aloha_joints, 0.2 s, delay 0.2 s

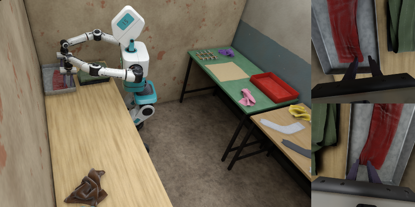R joints 99 26 -112 52 -74 73 -78, 653 -254 847, 14 3 -99, 97 20 15, 30. L joints 96 -4 -103 47 95 -80 -28, 602 -11 848, 14 3 -99, -97 -20 -15, 40. Torso joints 279. Base. Camera 305 1706 2134, -22 -72 -66, -98 19 11
[1.667, -0.078, -1.792, 0.813, 1.666, -1.403, -0.481, 0.31, 1.736, 0.452, -1.962, 0.909, -1.289, 1.273, -1.365, 0.24, 0.279, 0.000, 0.000, 0.000]

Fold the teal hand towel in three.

[1.763, -0.028, -1.776, 0.906, 1.683, -1.448, -0.444, 0.37, 1.837, 0.477, -1.971, 0.981, -1.262, 1.298, -1.330, 0.37, 0.279, 0.000, 0.000, 0.000]
